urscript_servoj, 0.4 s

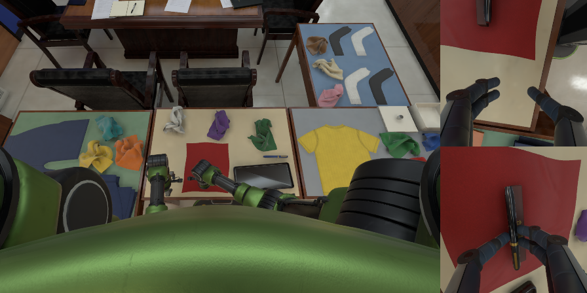R joints -57 2 67 13 -78 53, 305 79 808, 42 0 -91, 91 0 42, 11, tips 0 -15 145, 12 14 146, -12 14 146. L joints 11 -21 96 -6 -109 -11, 246 262 852, 9 0 -100, -100 0 -9, 45, tips 0 32 145, 12 -31 147, -12 -30 147. Torso joints 829. Base. Head 0 69. Camera 87 1 1808, 36 0 -93, 0 -100 0
servoj([-0.9958, 0.0341, 1.1733, 0.2260, -1.3579, 0.9291]) # right
rq_move(232) # right
set_thumb([0.000, -0.015, 0.145]) # right
set_index([0.012, 0.014, 0.146]) # right
set_middle([-0.012, 0.014, 0.146]) # right
servoj([0.1868, -0.3709, 1.6766, -0.1115, -1.9062, -0.1868]) # left
rq_move(164) # left
set_thumb([0.000, 0.032, 0.145]) # left
set_index([0.012, -0.031, 0.147]) # left
set_middle([-0.012, -0.030, 0.147]) # left
set_torso([0.829])
set_base([0.000, 0.000, 0.0000])
set_head([0.0002, 1.1983])

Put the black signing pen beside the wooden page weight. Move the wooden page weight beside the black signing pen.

servoj([-0.9955, 0.0343, 1.1720, 0.2261, -1.3574, 0.9287]) # right
rq_move(221) # right
set_thumb([0.000, -0.017, 0.145]) # right
set_index([0.012, 0.016, 0.146]) # right
set_middle([-0.012, 0.016, 0.146]) # right
set_middle([-0.012, -0.031, 0.147]) # left
